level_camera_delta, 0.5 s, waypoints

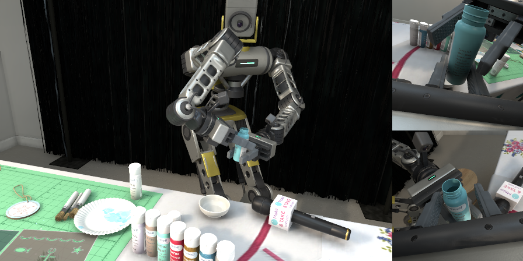R 147 302 764, 86 45 22, 25 0 -97, 56. L 125 345 754, -68 7 -73, -74 -7 67, 31. Camera 481, 1 34 94, 100 -3 0

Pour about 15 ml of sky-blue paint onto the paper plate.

R505503502500500500488 L500500500500500500495
